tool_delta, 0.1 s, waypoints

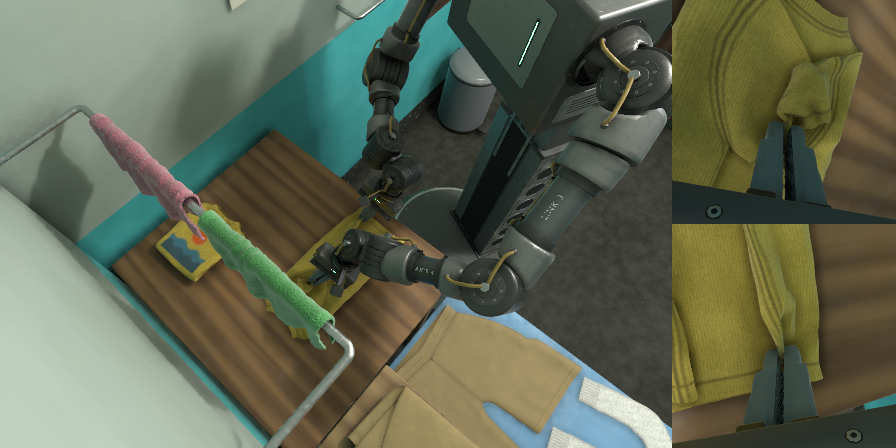R 57 1098 591, -39 92 -5, -71 -27 65, 3. L -75 1086 404, -55 83 -5, -74 -47 48, 4. Base. Camera 1882, -2 89 46, 100 2 0

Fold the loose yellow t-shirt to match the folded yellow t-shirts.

R499499500499500500497 L500497503499500499496 B500500499
